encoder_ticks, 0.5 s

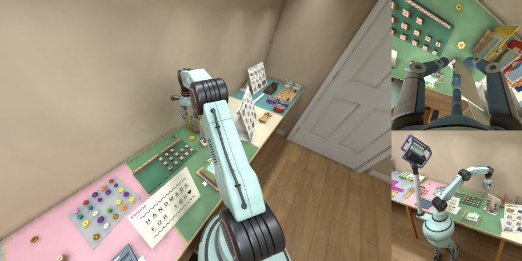R joints 31 44 57 3 74 58, 551 -323 236, 0 -1 -100, 2 -100 1, 36, tips 0 -26 147, 22 13 147, -23 13 146. Torso joints 302. Base. Camera 28 150 741, 51 -54 -67, -73 -69 0
2395,2550,2692,2082,2888,2704,36,0,-26,147,22,13,147,-23,13,146,302,0,0,2048

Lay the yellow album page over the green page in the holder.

2395,2550,2693,2081,2888,2704,36,0,-26,146,22,13,146,-23,14,146,302,0,-75,2047
